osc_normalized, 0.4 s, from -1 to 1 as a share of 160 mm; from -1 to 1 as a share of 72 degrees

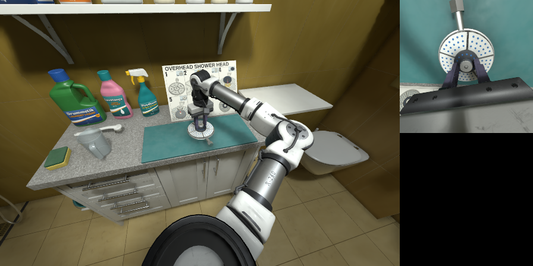R 766 -12 63, -1 -1 -100, -47 88 0, 36. Camera 252 -1 500, 72 -1 -70, -1 -100 0

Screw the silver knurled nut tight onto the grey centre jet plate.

[0.000, 0.000, 0.000, 0.000, 0.000, 0.002, 1.00]
